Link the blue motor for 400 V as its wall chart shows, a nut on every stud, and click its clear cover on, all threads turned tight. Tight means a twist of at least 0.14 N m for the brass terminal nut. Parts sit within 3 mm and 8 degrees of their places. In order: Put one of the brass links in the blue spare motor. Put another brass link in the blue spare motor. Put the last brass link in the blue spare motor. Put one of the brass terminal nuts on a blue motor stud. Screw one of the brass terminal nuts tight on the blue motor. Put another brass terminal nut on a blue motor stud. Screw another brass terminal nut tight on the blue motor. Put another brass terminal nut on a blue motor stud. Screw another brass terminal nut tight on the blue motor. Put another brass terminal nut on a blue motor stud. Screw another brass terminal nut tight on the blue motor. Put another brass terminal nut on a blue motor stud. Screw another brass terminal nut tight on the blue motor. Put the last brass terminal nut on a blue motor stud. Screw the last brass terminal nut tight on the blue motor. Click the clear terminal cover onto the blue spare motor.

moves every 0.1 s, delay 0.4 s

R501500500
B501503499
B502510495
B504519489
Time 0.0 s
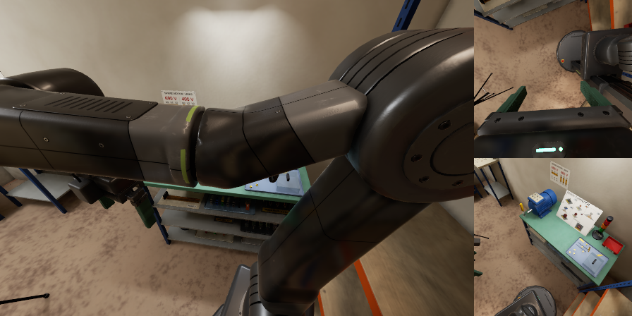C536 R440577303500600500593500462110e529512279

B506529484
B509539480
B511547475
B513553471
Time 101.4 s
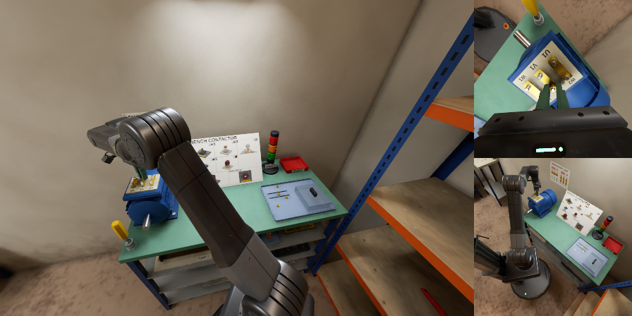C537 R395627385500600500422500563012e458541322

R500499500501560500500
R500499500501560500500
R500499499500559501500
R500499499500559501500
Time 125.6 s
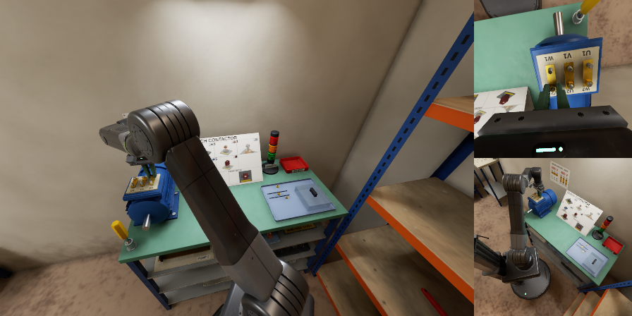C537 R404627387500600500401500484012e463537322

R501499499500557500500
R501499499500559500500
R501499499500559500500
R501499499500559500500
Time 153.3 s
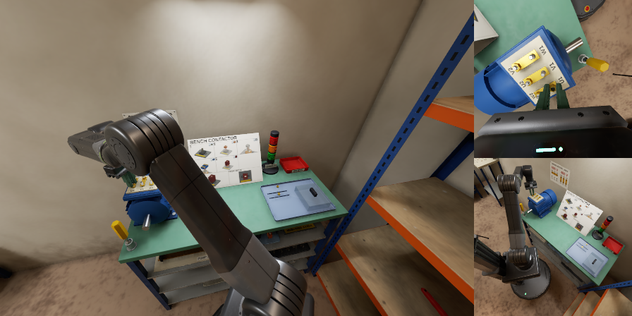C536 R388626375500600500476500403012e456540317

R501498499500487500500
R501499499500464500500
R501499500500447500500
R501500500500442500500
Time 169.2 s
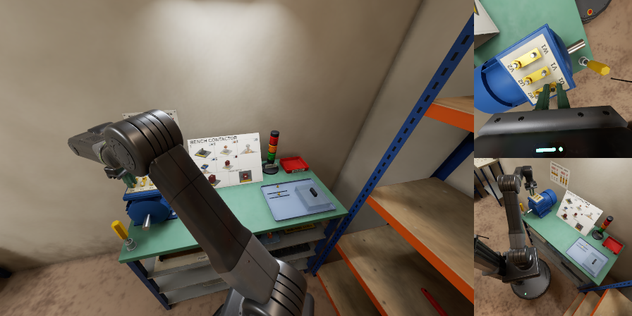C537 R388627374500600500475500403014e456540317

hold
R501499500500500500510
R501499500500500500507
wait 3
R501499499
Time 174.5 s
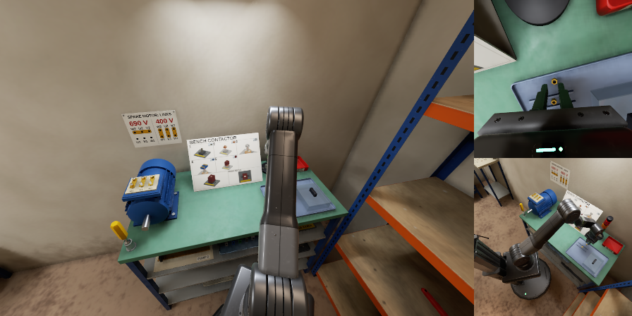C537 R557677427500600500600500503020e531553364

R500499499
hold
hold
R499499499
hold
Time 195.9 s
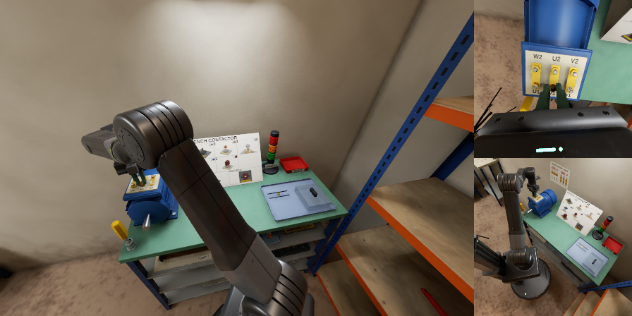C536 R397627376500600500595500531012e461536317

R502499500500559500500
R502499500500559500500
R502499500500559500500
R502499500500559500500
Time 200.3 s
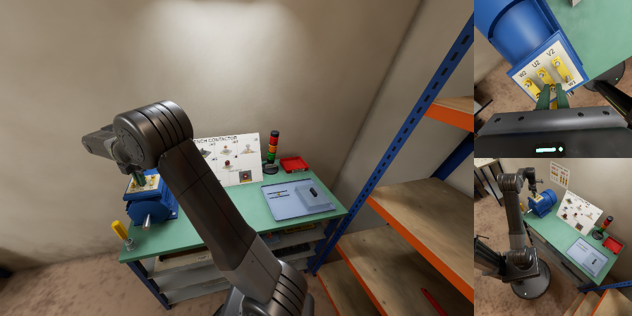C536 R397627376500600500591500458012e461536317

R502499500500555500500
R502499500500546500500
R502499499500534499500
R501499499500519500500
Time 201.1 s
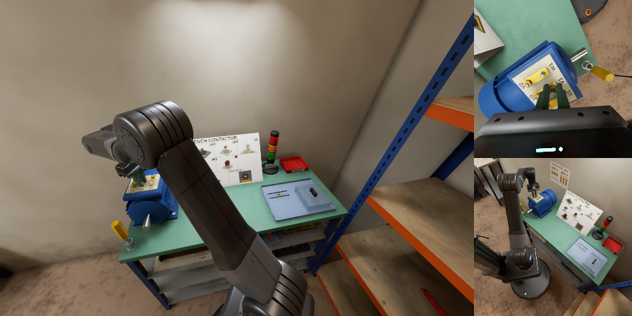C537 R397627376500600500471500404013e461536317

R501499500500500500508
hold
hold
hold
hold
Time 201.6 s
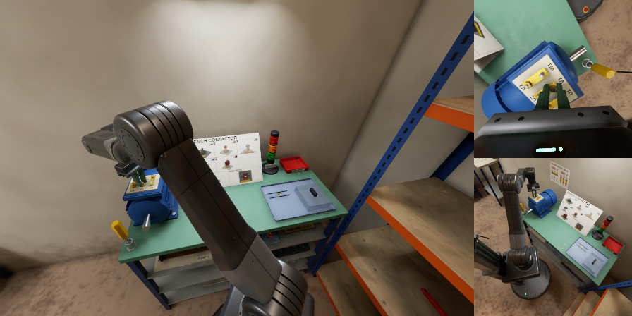C536 R397627376500600500468500405019e461536317

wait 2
R504489500500499500500
R510481501500497500500
R528484506500492500500
R546495510500487500500
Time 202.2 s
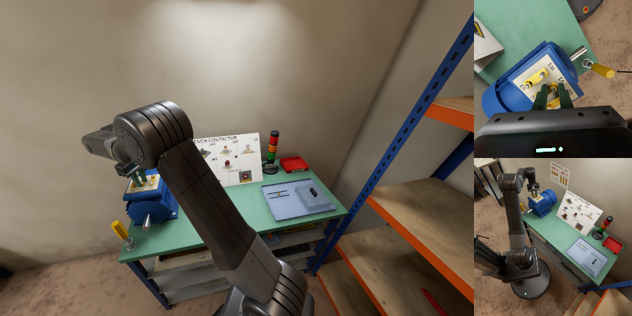C537 R397627376500600500468500405021e461536317

R557502513500483500500
R560507513500481500500
R561510513500480500500
R560512513500479500500
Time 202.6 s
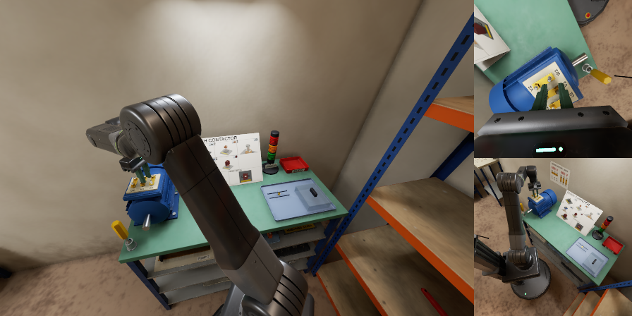C536 R405622378500600500476500403021e466533316

R560513513500477500500
R560514513500477500500
R559514513500476500500
R559515513500476499500
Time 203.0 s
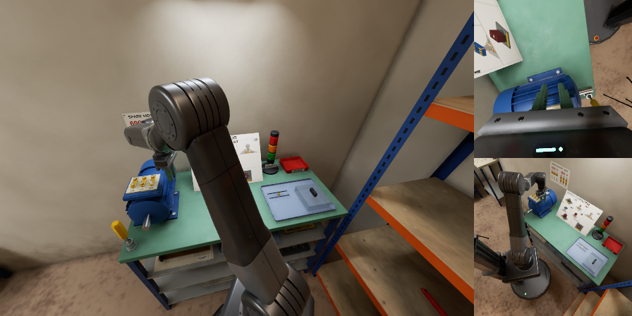C536 R434626385500600500508500400021e481525317

R559516513501476499500
R559516512501476500500
R559517512500475500500
R559518512500475499500
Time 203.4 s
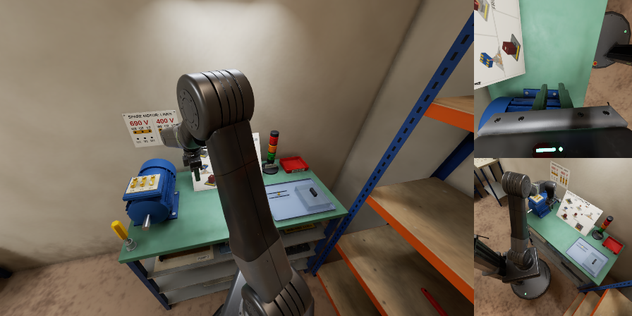C537 R456632390500600499538500408021e488523319

R558519513500476499500
R558518512500476500500
R558519512501476500500
R558520512501477499500
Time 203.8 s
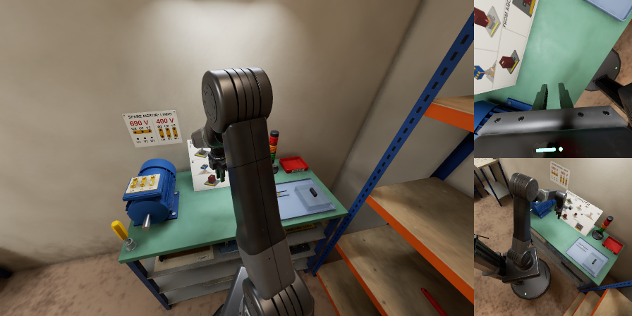C537 R481639396499600500569500427021e497523323

R557521512500478499500
R557522512500478499500
R556524512500478500500
R555525512501479500500
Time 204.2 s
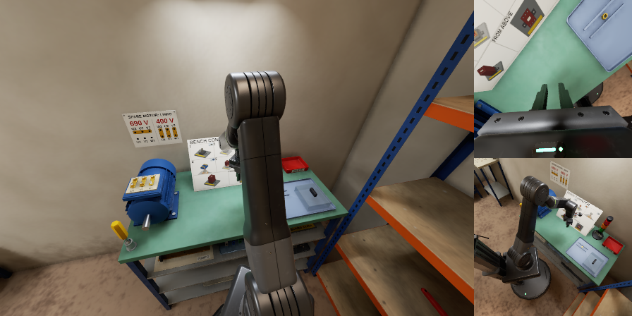C537 R509649402500600500591500459021e507527334

R555527511501481499500
R553528511501482499500
R547530510500483499500
R540531508500485500500
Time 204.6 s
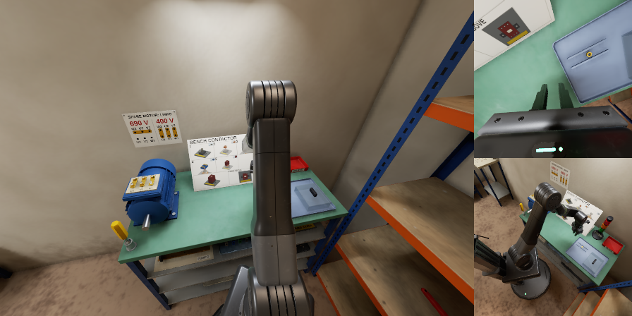C537 R533659407499600500599501490021e518534345

R527528505500488500500
R514521502501492499500
R505511500501496499500
R501503499
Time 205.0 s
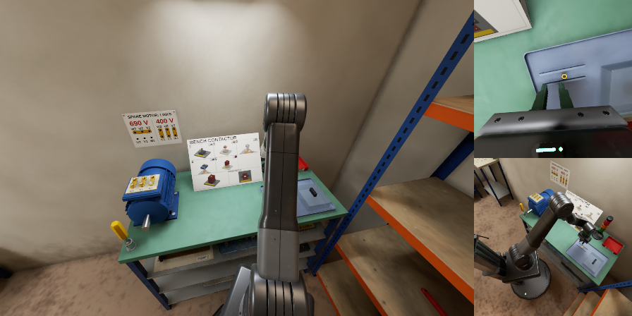C537 R551671412500600500599500512021e527541353

hold
hold
hold
hold
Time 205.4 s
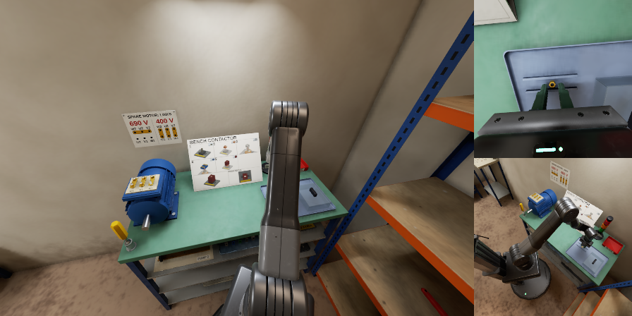C537 R557679413500600500597500522021e532548359

R499499499
R498499499
hold
R500499499
hold
R500500499
R500504499
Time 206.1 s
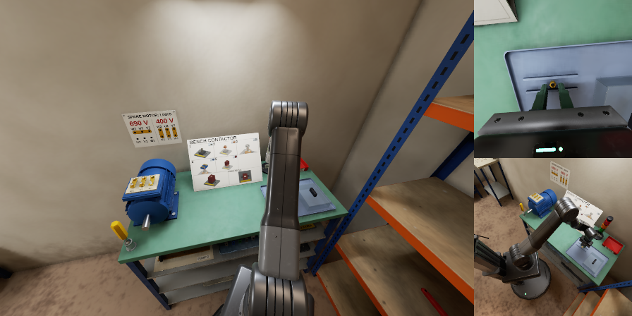C537 R556679413500600500598500522021e531548359

R500508499500499500500
R501509499
R500508499
R500505499
R500503499
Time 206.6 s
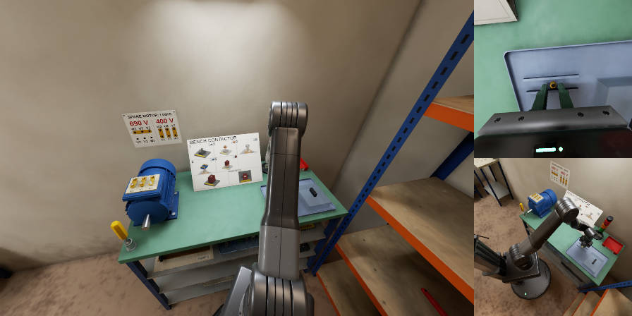C537 R556680413500600500597500523021e532549360

hold
hold
R500499499500500500485
hold
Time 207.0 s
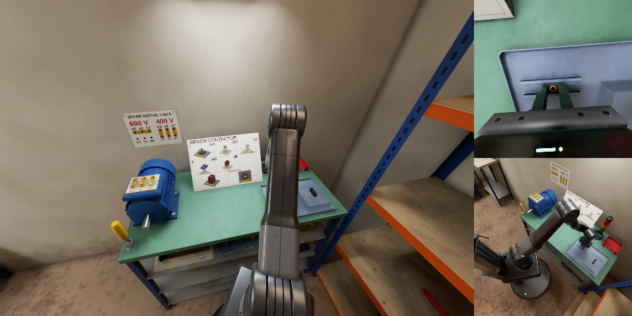C537 R556683413500600500597500523021e532551362

hold
hold
hold
hold
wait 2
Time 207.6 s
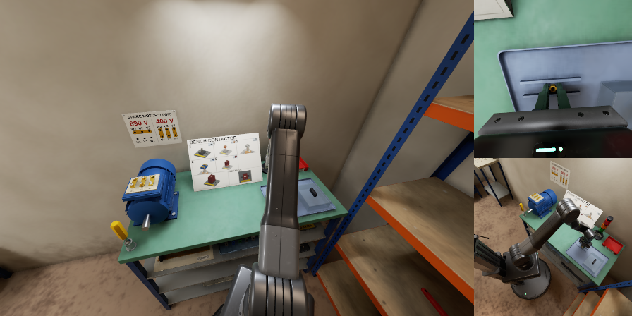C537 R556683413500600500597500523014e532551362

R500488499
R499475499500499500500
R493462497500494500500
R485455496500488500500
R470455493500479500500
R457461489500471500500
R450467487500466500500
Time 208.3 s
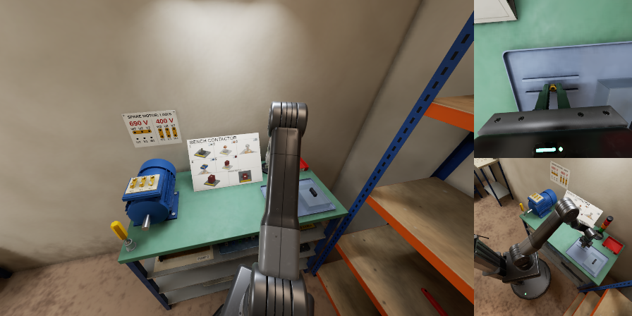C537 R556676412500600500597500525014e530545357

R448470487500464500500
R446473487499462500500
R445475487499460501500
R445476487500459501500
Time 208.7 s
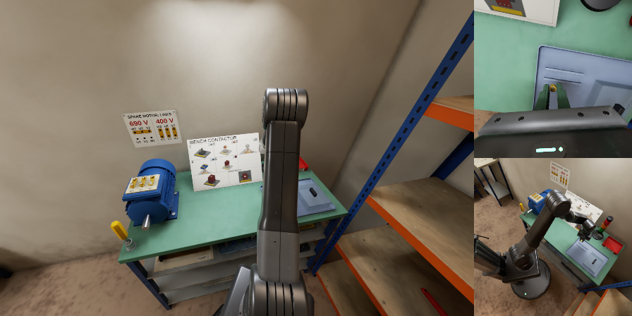C537 R542659409500600500583499556014e521533345

R445477486500458501500
R444478485500458500500
R444479486500457500500
R444480486500456501500
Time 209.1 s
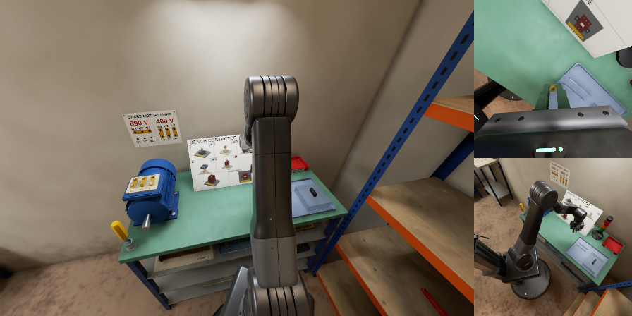C537 R519647404500600500538500592014e510526334

R444480487500456501500
R443481487500456501500
R443482486499456500500
R443482486500457500500
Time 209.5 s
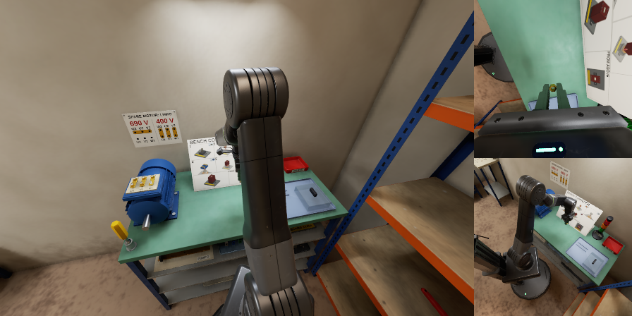C537 R494638398501600500475500597014e502523324

R443483486500458501500
R443484486500459501500
R443485486499459501500
R443486486499460501500
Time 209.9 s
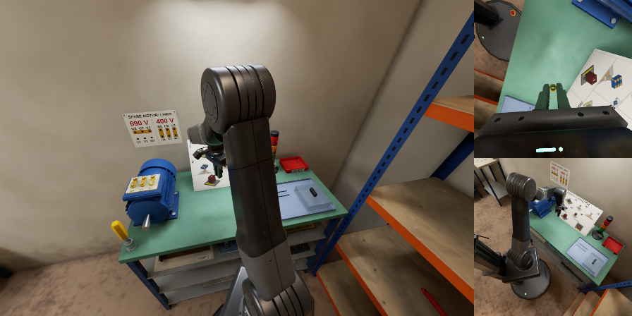C537 R473631394501600500426501568014e496522320

R443487486500462501500
R442488486500464500500
R442489486500466500500
R445493487500469501500
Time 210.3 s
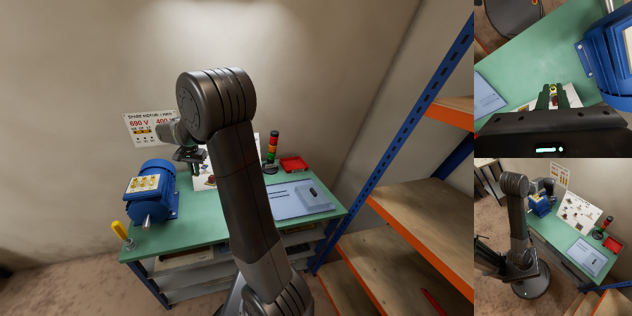C537 R448624388500600500401500512014e488523316

R451497488500473501500
R465502491500481501500
R478506494500488501500
R491505498
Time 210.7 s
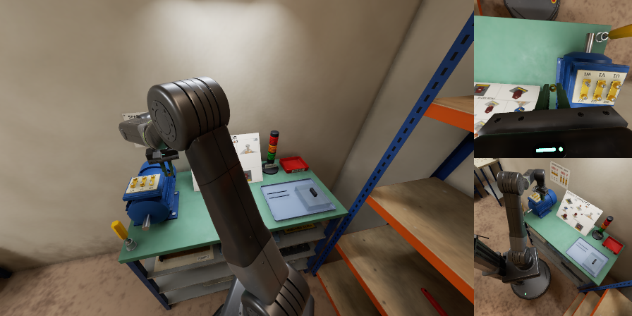C537 R423619382501600500409501459014e477527315

hold
R501499500500500500500
hold
R501501499
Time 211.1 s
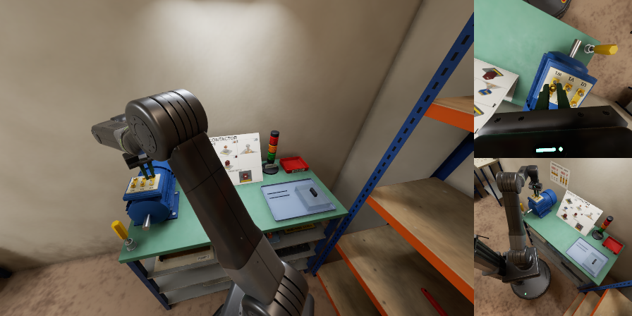C537 R406620378500600500426500432014e468532316

R502506500
R502510500
R502512500
R501511499500504500500
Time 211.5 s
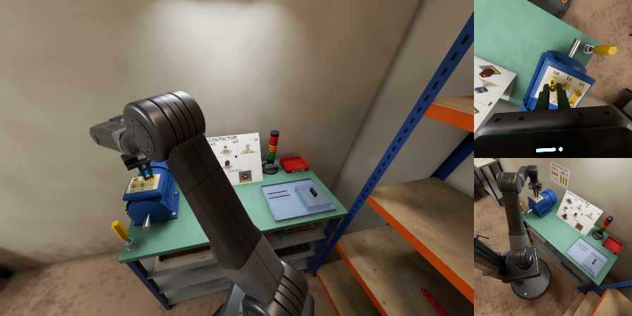C536 R405620378500600500427500432014e467532316

R501507499500525500500
R501502500500547500500
R501501499500558500500
R501501499500560500500
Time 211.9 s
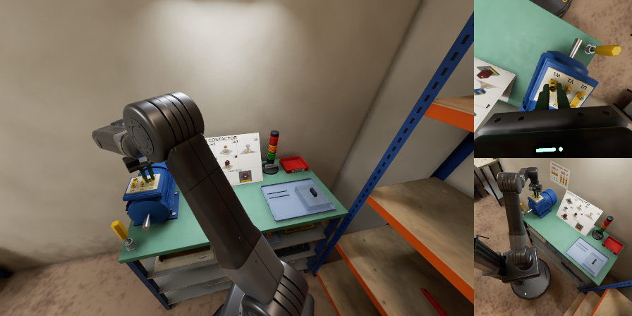C537 R406624378500600500427500432014e467532316

R501501499500560500500
R501501499500560500500
R501501499500561500500
R501501499500561500500
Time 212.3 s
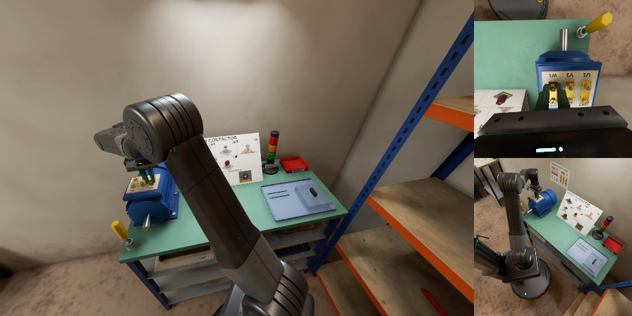C536 R406626378500600500400500494014e466533317

R501501499500561500500
R501501499500561500500
R501500499501560500500
R501500499501560500500
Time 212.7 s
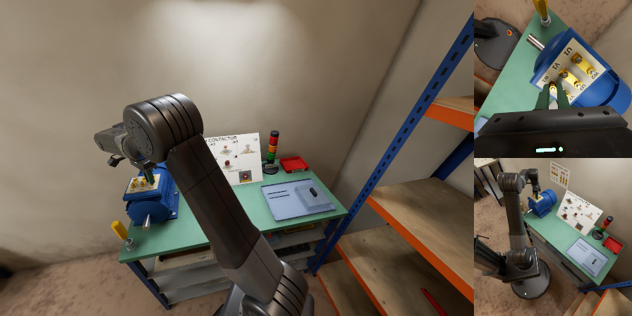C536 R406626378500600500432500573014e466533317

R501500499500561500500
R501500499500560500500
R501500499500560500500
R501500499500560500500
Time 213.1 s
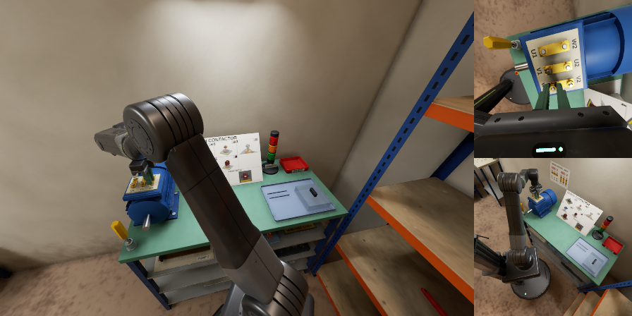C537 R406626378500600500503500600014e466533317

R501500499500560500500
R501500499500560500500
R501500499500560500500
R501500499500560500500
